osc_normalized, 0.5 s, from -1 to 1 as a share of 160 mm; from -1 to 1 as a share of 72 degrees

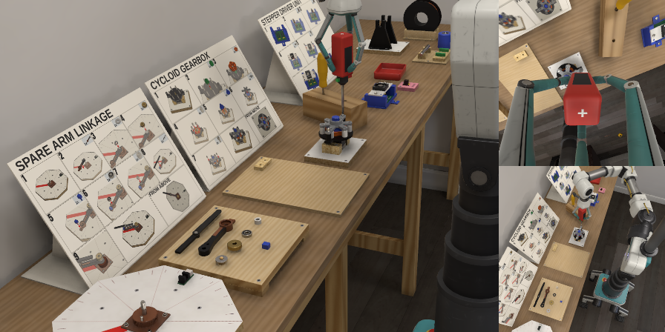R 409 -240 214, 1 -3 -100, -79 -61 1, 36, tips 0 -29 198, 23 13 198, -16 9 198. Camera -207 1316 770, 46 -77 -44, -87 -48 -6

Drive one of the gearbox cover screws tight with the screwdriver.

[0.001, 0.000, 0.005, 0.004, -0.002, -0.006, 0.75, 0.000, 0.000, 0.000, 0.000, 0.000, 0.000, 0.000, 0.000, 0.000]
